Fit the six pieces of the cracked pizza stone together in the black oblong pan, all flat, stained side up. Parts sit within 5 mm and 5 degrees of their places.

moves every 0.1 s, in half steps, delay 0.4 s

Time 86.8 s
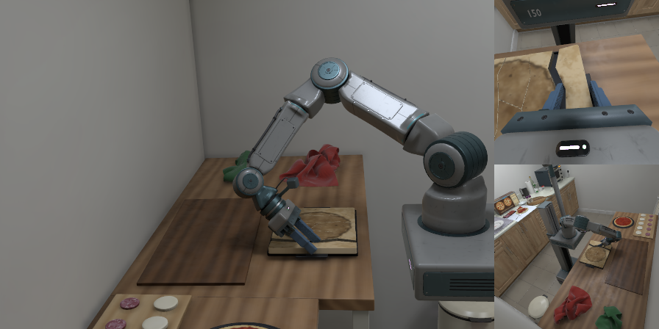C517 R530666603568570478474495404052e549570651

R504500515
R502500519
R500500517e507504512
R501500512
hold
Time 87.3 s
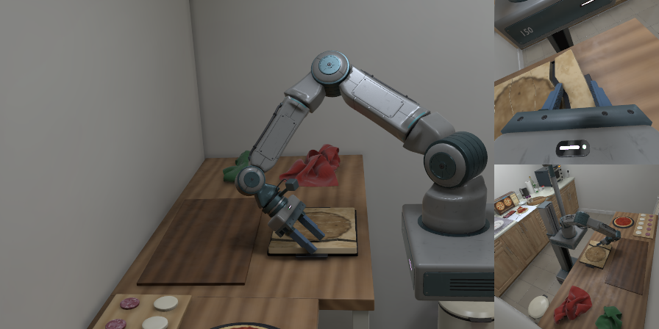C517 R531664603568570478456514411053e550566648

hold
hold
hold
hold
R500492500500500500516
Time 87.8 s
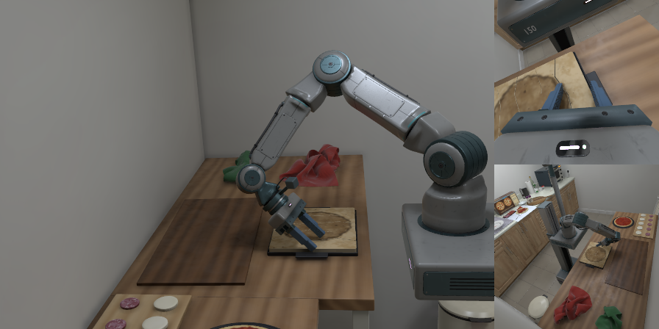C517 R532665606568570478456515411053e551566650

R499480496500500500540
R498460484498500501540
R496442471497500502522
R492430456494500502500e514464482
R490424440491500502500e513466480
R487422430490500503500e509468476
R486424425490500503500e507468472
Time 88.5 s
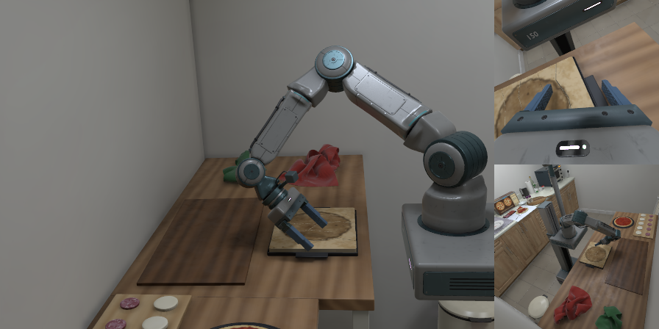C517 R531659604567570477456514411109e552563649

R488428427490500503500e505472474
R488436434491500504500e503476478
R491452452492500503500
R494470469
R496486485497502500500
